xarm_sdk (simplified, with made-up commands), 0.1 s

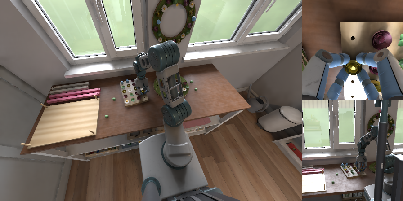R 569 101 821, 0 0 -100, 61 79 0, 27, tips 0 -21 157, 23 0 157, 0 25 158, -23 0 157. Base. Camera 10 148 1489, 56 -12 -82, -21 -98 0
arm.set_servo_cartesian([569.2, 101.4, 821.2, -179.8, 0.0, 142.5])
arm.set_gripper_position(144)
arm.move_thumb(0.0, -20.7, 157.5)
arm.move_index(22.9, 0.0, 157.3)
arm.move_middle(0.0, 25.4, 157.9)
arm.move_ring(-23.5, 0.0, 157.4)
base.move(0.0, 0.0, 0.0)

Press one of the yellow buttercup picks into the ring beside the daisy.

arm.set_gripper_position(60)
arm.move_thumb(0.0, 3.4, 142.8)
arm.move_index(-10.4, 0.0, 135.7)
arm.move_middle(0.0, -10.9, 135.2)
arm.move_ring(10.5, 0.0, 136.4)
